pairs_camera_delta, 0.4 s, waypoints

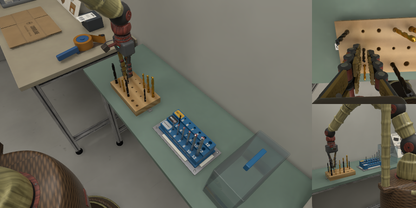R -130 -146 920, 0 64 77, 60 61 -51, 12. Camera 1576, -1 -64 -77

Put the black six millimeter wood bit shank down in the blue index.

position x=+0 y=+0 z=+0 rotation rx=+0.1 ry=+0.0 rz=+0.0 grip=-12
